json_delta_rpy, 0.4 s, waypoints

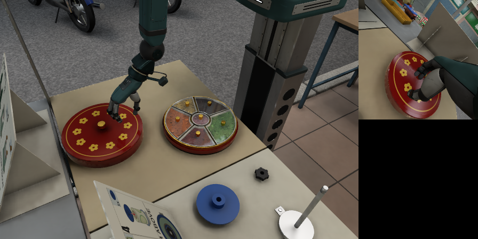R 578 59 94, 2 0 -100, 100 8 2, 42, tips 15 18 124, 24 75 125, 6 76 126. Base. Camera 700 705 701, -31 -64 -70, -90 44 1

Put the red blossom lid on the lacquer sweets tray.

{"arm": {"position": {"x": 78.5, "y": -26.3, "z": -6.2}, "rotation": {"roll": 0.0, "pitch": 0.5, "yaw": -2.9}, "thumb": {"thumb_x": -0.1, "thumb_y": -0.3, "thumb_z": 0.1}, "index": {"index_x": 0.0, "index_y": 0.1, "index_z": 0.0}, "middle": {"middle_x": 0.0, "middle_y": 0.1, "middle_z": 0.0}}}
